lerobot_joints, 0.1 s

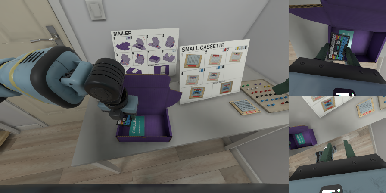R joints 156 73 -81 128 -68 108 -121, 371 -328 302, 25 0 -97, 0 -100 0, 38. L joints 127 29 -88 124 86 -90 88, 418 75 111, 17 -3 -98, -13 -99 0, 54. Torso joints 330. Base. Camera 217 0 449, 67 0 -75, 0 -100 0
{"right_j1.pos": 156.4, "right_j2.pos": 72.7, "right_j3.pos": -80.8, "right_j4.pos": 127.9, "right_j5.pos": -67.6, "right_j6.pos": 108.1, "right_j7.pos": -120.9, "right_grip.pos": 35, "left_j1.pos": 126.9, "left_j2.pos": 29.3, "left_j3.pos": -88.3, "left_j4.pos": 124.4, "left_j5.pos": 85.6, "left_j6.pos": -90.4, "left_j7.pos": 87.6, "left_grip.pos": 49, "t1.pos": 330.3, "forward.pos": 0.0, "left.pos": 0.0, "turn_left.pos": 0.0}

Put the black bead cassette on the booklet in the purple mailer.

{"right_j1.pos": 156.4, "right_j2.pos": 72.6, "right_j3.pos": -80.8, "right_j4.pos": 127.9, "right_j5.pos": -67.5, "right_j6.pos": 108.0, "right_j7.pos": -120.7, "right_grip.pos": 35, "left_j1.pos": 126.3, "left_j2.pos": 21.7, "left_j3.pos": -88.6, "left_j4.pos": 120.2, "left_j5.pos": 84.2, "left_j6.pos": -91.5, "left_j7.pos": 97.9, "left_grip.pos": 46, "t1.pos": 330.3, "forward.pos": 0.0, "left.pos": 0.0, "turn_left.pos": 0.0}
